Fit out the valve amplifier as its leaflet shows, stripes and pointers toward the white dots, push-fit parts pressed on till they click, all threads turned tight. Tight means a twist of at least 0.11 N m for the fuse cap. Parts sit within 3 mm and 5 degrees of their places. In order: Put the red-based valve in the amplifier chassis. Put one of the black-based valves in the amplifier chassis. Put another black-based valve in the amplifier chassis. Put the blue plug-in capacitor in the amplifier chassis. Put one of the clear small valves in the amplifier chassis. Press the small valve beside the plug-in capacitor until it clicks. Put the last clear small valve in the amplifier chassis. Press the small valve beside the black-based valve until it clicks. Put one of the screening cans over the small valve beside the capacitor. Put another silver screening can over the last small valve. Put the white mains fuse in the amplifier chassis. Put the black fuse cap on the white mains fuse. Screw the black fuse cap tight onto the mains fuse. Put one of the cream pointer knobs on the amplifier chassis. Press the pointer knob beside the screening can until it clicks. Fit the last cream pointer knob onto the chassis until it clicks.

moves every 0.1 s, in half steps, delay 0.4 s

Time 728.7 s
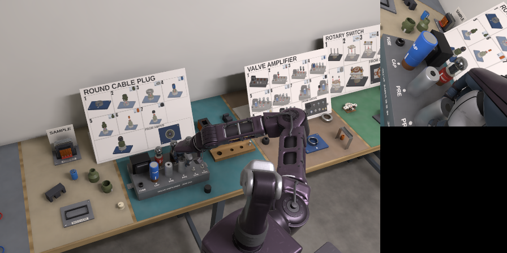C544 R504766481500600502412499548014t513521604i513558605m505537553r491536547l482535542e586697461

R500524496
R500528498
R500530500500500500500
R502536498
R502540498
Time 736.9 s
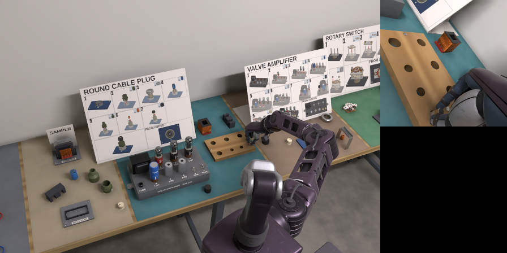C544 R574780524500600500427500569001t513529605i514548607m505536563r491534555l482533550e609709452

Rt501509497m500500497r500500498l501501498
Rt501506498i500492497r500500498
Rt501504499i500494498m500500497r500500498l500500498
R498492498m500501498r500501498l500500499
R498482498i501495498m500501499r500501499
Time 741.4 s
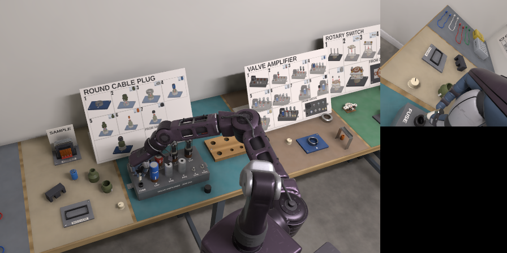C544 R467762464500600500402500480001t514529605i514548606m505537557r492535550l482534546e552700462

hold
R500500496502502498500
R500506494506502496500
R500510492510500496500
R500510494508498496500
R500510496
R500510498
R500510498
R498510498
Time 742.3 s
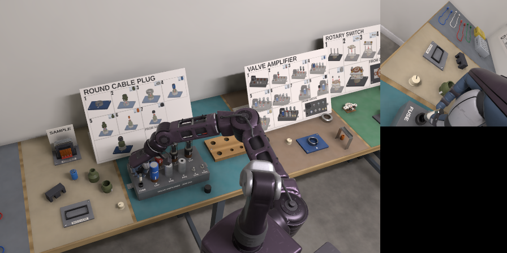C544 R467763464502600504402503480001t514529605i514548606m505537557r492535550l482534546e551698462

R498510496
R500510496
R500510498t499505498
R500510498
R500510498
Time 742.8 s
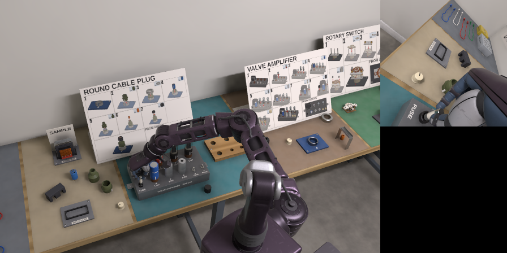C544 R467766464503600505402504480001t514529605i514548606m505537557r492535550l482534546e550699461

R500510496
R500510496
R500510498
R500508498
R500506498
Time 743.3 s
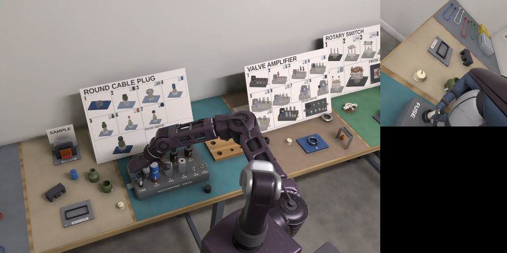C544 R467769464503600505402504480001t512529604i514548605m505537557r492535550l482534546e550701461

hold
hold
hold
R500500498t501503499i500497499
R500502498t500501500i500499500
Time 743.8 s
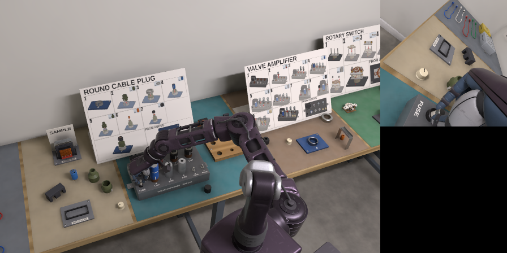C544 R467772464503600505402504480001t512529604i514548605m505537557r492535550l482534546e549703461

Rt500498500i500502500
R500502496t500496500i500504500
Rt500494500i499507500m500500501r500500501l500500501
Rt500496500i499506500m500500502r500500502
Rt500498500i499503500m500501503r500500503l500500502
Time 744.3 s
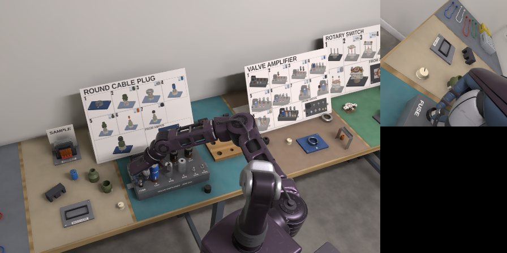C544 R467772464503600505402504480001t512529604i513548606m505537557r492535550l482534546e549703461

Rm500501503r500500502l500500502
R500492498m500500502r500500502
R500482498l500500501
R500466498m500500501r500500501l501500501
R500446498m500500501r500500501e506466500
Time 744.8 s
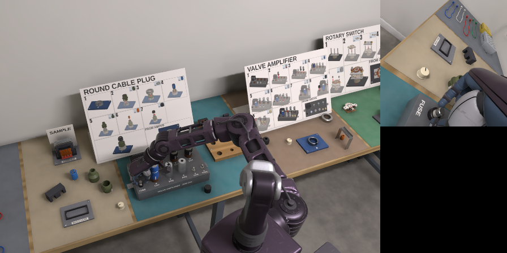C544 R467773464503600505402504480010t512523604i513555606m505537558r492535552l481534547e549703461

R504426498502500500500e514454500
R512408498502498502500m500500501r500499501l500500501e526446499
R536412497506494506500t500490500i500510499
R572440501510488512500
R600474504512484516500i500509500m500499501l500499501
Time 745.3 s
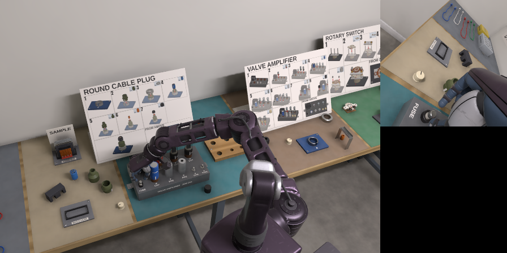C544 R467766464503600505402504480010t512523604i512555606m505537561r492535554l482534549e550699461

R612500506514482516500
R612520506512482512500
R606536504506482506500e612536484
R600550504500484500500e592538480
R592560506494484494500e572540481
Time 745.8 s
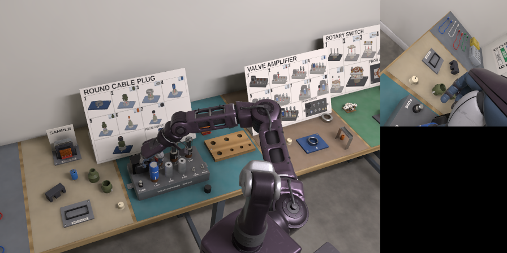C544 R477749464497599511403499474022t512515604i512563605m506537562r492534555l482533550e569690462

R588568508490486490500e552538483
R584572508490486486500
R576568507490486486500
R564558505492488488500
R550544503494492490500
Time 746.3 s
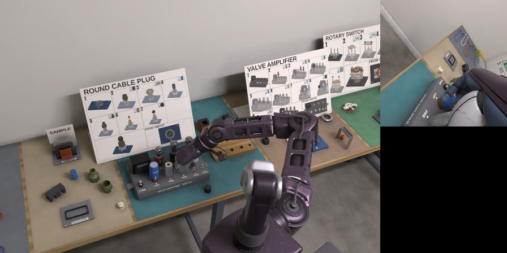C544 R508759467488598514409495458025t512513604i512566605m506536563r492534555l482533550e595700459

R534530501496496492500
R518516500498498496500
hold
R500500498
hold
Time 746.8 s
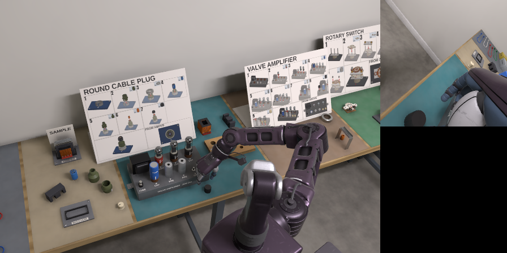C544 R526775468496600505414499449025t512513604i512566605m506536563r492534555l482533550e603707455

hold
hold
hold
R498500500
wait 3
R498504496496498498500
R496510494494498496500
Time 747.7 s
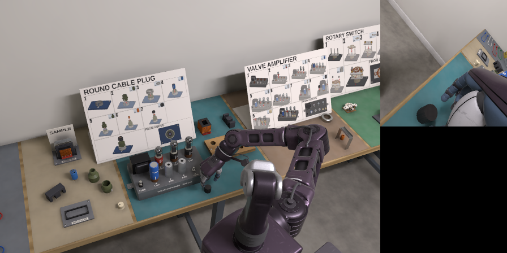C544 R529777469498600504414500448025t512513604i512566605m506536563r492534555l482533550e603708455

R496522494494500496500
R496532494496500496500t500505500i500494500
R498530496
R500522498i500494500
R500512498t500504500i500494500
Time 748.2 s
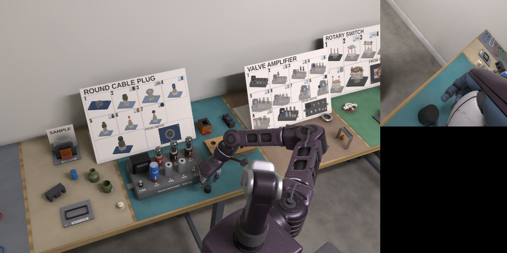C544 R528779468499600501415500448025t512513604i512566605m506536563r492534555l482533550e602708456

Ri500494500
Rt500504500i500494500
Rt501504500i501494500
Rt501502500i501496499
Rt501506499i501492498m500500498r500500499l501500498
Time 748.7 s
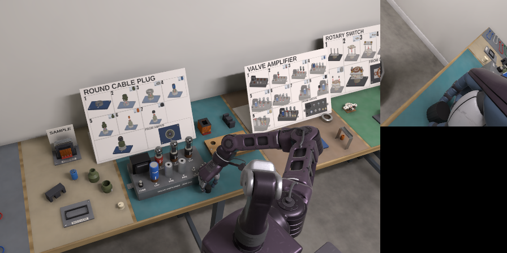C544 R528785468501600500415500447016t512519604i512558606m506536563r492534555l482533550e599711457

Rt501511497i502489496m500500497r500500497
Rt500512497i501489496
Rt501514497i502487496m500500497l501500498
Rm500500497r500500498l501500498
Rr500500498
